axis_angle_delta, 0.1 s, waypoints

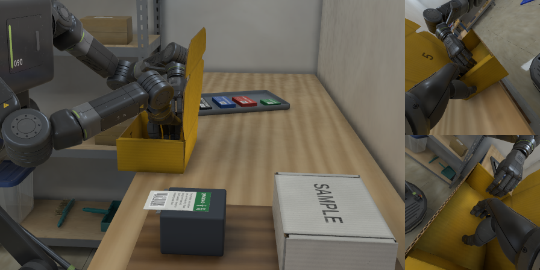R 449 12 837, 1 0 -100, -16 99 0, 60, tips 15 8 124, 21 81 125, 4 84 124, -13 86 121, -27 88 109. L 432 174 867, 12 -14 -98, -17 97 -16, 15, tips 14 -48 123, 21 -77 125, 4 -77 124, -13 -79 121, -27 -86 110. Base. Camera 890 -1153 1302, -25 91 -32, 96 27 1

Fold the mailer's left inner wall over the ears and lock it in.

right position: -0.3 -0.1 -1.2; rotation: -0.47 0.88 0.04 0.9; gripper: 6.0; thumb: 0.0 0.2 0.0; index: 0.0 0.4 0.0; middle: 0.0 0.0 0.1; ring: 0.0 0.0 0.0; little: 0.0 -0.1 0.0
left position: 0.1 -0.4 0.3; rotation: -0.97 -0.25 0.03 2.4; gripper: 0.0; thumb: 0.3 -2.9 -1.4; index: 0.0 0.9 -0.1; middle: 0.0 1.0 -0.2; ring: 0.0 0.5 0.0; little: 0.0 -0.1 0.0
base: 0.0 0.0 0.0
